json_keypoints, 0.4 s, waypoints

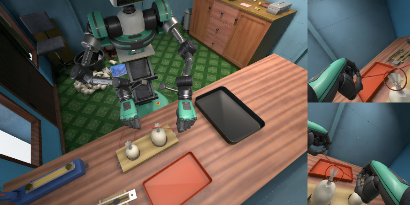R 689 -139 217, 44 13 -89, 89 -16 42, 0, tips 18 40 106, 19 51 108, 7 45 63, -10 43 56, -22 42 51. L 763 25 217, 36 -28 -89, -89 17 -42, 0, tips 18 -41 107, 20 -51 109, 7 -45 63, -10 -43 56, -22 -42 51. Base. Camera 1000 -140 796, -59 15 -80, 31 95 -5
{"right": {"points": [635.9, -154.6, 323.6, 679.6, -137.1, 212.7, 697.5, -140.2, 221.1], "thumb": [17.5, 39.8, 106.1], "index": [19.2, 51.1, 108.0], "middle": [6.6, 44.9, 62.5], "ring": [-9.9, 43.1, 56.0], "little": [-21.8, 41.9, 50.7]}, "left": {"points": [719.2, 58.8, 323.4, 753.6, 26.7, 212.6, 771.4, 23.3, 220.9], "thumb": [18.1, -40.7, 107.3], "index": [20.1, -51.3, 108.7], "middle": [6.7, -44.7, 62.8], "ring": [-10.0, -43.3, 55.7], "little": [-21.9, -41.9, 50.8]}, "base": [0.0, 0.0, 0.000]}

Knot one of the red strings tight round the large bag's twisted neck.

{"right": {"points": [645.2, -161.4, 284.3, 689.3, -143.9, 173.6, 707.1, -147.1, 182.0], "thumb": [18.5, 47.5, 101.5], "index": [21.1, 43.3, 102.4], "middle": [6.6, 44.6, 63.2], "ring": [-10.1, 43.3, 55.9], "little": [-21.4, 41.9, 50.6]}, "left": {"points": [730.5, 55.4, 283.9, 765.3, 23.5, 173.1, 783.1, 20.1, 181.5], "thumb": [18.2, -50.7, 101.1], "index": [20.8, -42.0, 102.4], "middle": [6.7, -44.4, 63.5], "ring": [-10.2, -43.6, 55.5], "little": [-21.5, -41.8, 51.0]}, "base": [-0.1, 0.1, 0.000]}
